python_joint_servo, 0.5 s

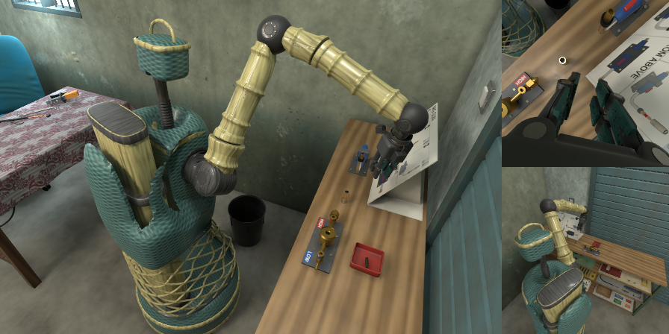R joints 149 -1 -76 107 41 -79 -139, 427 -662 191, 14 18 -97, 78 -63 0, 29. Torso joints 416. Base. Camera -457 -903 856, 56 53 -63, 69 -72 0
arm.servo_j([2.608, -0.025, -1.321, 1.867, 0.716, -1.381, -2.430])
arm.gripper.move(0.029)
torso.move(0.416)
base.move(0.000, 0.000, 0.000)

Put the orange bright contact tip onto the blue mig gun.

arm.servo_j([2.543, -0.091, -1.169, 1.755, 0.727, -1.403, -2.462])
